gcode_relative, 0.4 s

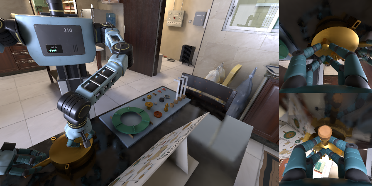R 495 -131 818, -5 78 -63, -88 -33 -34, 15, tips 19 -16 130, 19 14 130, -19 5 131, -19 -5 131. L 483 17 865, -30 -9 -95, 27 -96 0, 16, tips 19 15 131, 19 -17 130, -19 -6 130, -19 6 130. Base. Camera 892 77 1302, -78 37 -51, 40 92 5

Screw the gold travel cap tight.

T1 G91 G1 X0.0 Y0.0 Z0.0 A0.0 B0.0 C0.0 S0.0
T2 G91 G1 X-0.8 Y3.5 Z-0.1 A-0.1 B0.3 C-15.6 S0.5
T2 M100 (thumb) 0.0 -1.0 -1.0
T2 M100 (index) 0.0 2.1 -1.0
T2 M100 (middle) 0.0 1.0 -1.0
T2 M100 (ring) 0.0 -2.1 -1.0
